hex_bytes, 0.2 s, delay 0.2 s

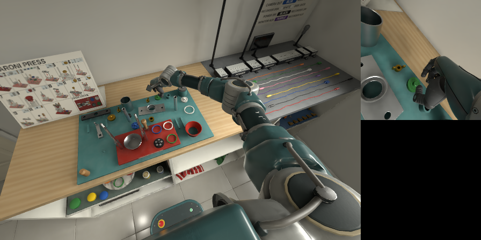R -134 596 593, -3 100 4, -65 -5 76, 12, tips 17 28 107, 17 66 108, 6 43 74, -10 40 66, -21 39 59. Base. Camera 639, 0 83 56, 100 0 0

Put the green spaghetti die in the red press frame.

8097FF8247F680D801E6B8048238028037E77FA800800800800800800800800800800800800
